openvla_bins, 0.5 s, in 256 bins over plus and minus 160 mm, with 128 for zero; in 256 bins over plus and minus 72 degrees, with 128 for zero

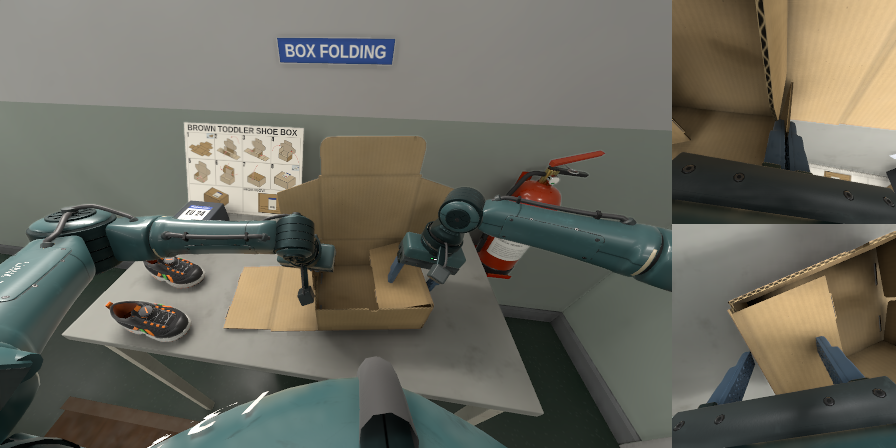R 168 127 524, -19 72 66, -97 -22 -3, 78. L -52 104 571, 7 39 92, -99 -10 11, 2. Base. Head 9 41. Camera 531, 0 -75 -66

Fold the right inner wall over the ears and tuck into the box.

135 134 131 126 140 115 180 128 128 128 128 128 128 0 128 128 128 128 128
